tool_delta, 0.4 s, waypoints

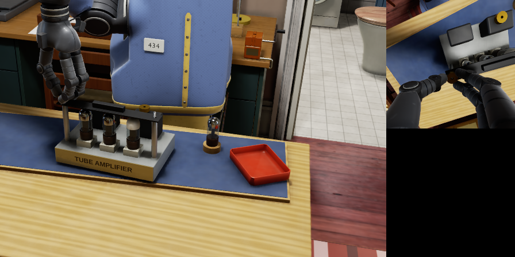R -280 535 1107, 1 100 0, 81 -1 -59, 14, tips 0 -18 176, 15 19 178, -15 16 177. Camera 725, 2 49 87, 100 -5 0

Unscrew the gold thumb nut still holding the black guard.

R500501499501500414486t500513495i500489496m500492497
